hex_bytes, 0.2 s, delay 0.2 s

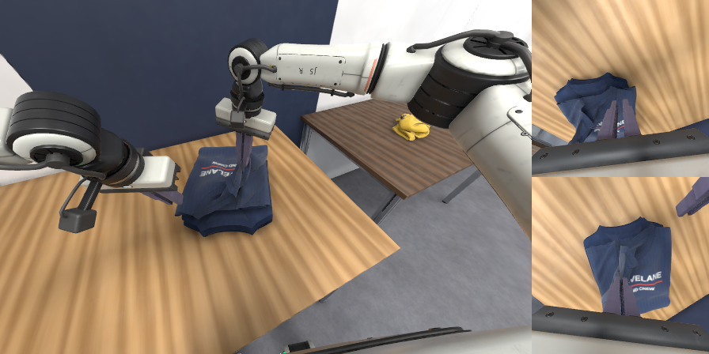R -66 333 400, -14 98 12, -95 -17 27, 4. L -222 339 264, -1 93 37, -100 0 -4, 12. Base. Head -8 45. Camera 520, 0 71 71, 100 0 0

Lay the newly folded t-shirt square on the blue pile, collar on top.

86A73688D7EA7FA75DF7D800800800800800800E81800800800800800
